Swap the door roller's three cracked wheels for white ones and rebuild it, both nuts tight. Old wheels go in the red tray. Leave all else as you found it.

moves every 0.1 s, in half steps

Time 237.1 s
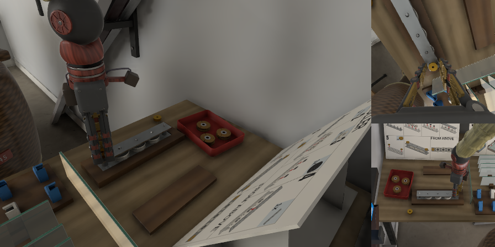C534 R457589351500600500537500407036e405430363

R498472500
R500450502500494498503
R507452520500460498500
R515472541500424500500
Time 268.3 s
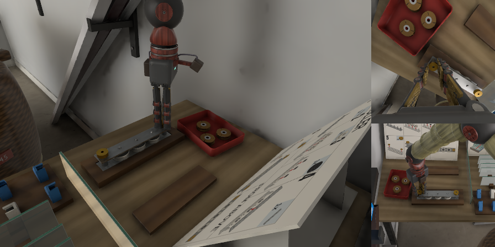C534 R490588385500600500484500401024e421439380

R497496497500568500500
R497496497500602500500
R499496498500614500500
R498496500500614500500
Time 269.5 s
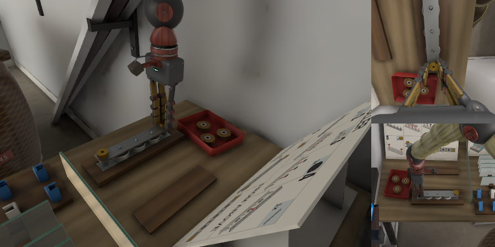C534 R490589385500600500437500578024e421440380

R498496500500614500500
R498496500500614500500
R498496500500614500500
R500496500500614498500
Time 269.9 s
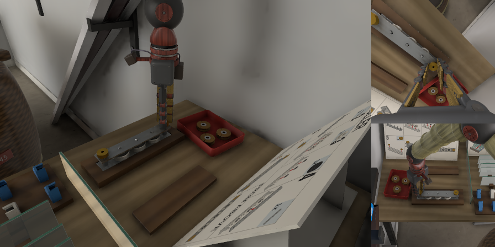C534 R490589385500600500505500600024e421440380

R500496500498614500500
R500496500498614500500
R500496500498614500500
R500496498499612498500
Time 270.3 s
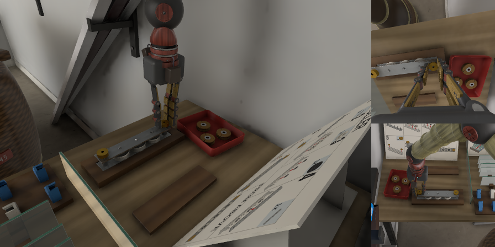C534 R490589385499600500584500555024e421440380

R500496498499612498500
R500496498500614498500
R500496498500614498500
R500496498498614500500
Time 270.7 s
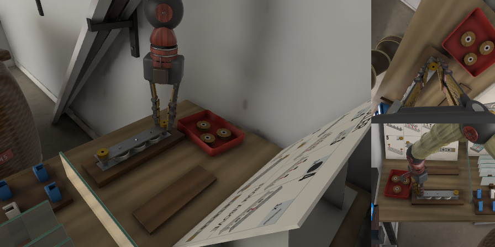C534 R490589385500600501597501475024e421440380

R499496498498614500500
R499496498498614500500
R499496498499614498500
R499496498499588498500
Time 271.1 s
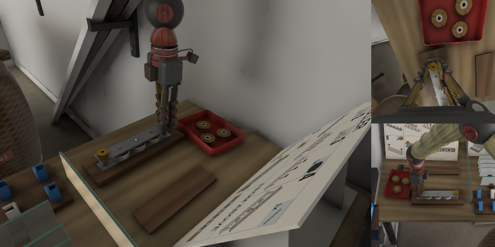C534 R490589385500600501547501412024e421440380

R499496498498544500500
hold
hold
hold
R499496498498500500510
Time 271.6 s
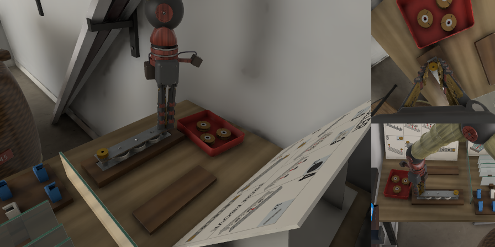C534 R490589385500600501529501404024e421440380

R499496496498500500509
hold
hold
hold
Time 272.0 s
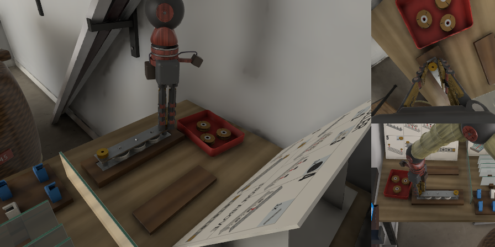C534 R490589384500600500528500404033e421440380

hold
R496496501500474498500
R496496501500430498500
R496496499500398500500
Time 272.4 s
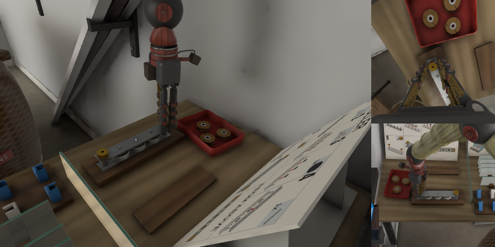C534 R490589385500600500541500409033e421439380

R496498499500388502500
R498498500502388500500
R498498500502386500500
R497496497500386500500
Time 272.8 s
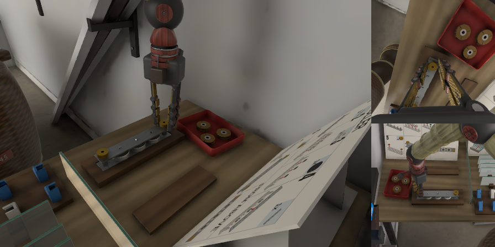C534 R490589385500600500597500477033e421440380

R496496499500386500500
R498496500500388500500
R498496500500388500500
R498496500502386500500
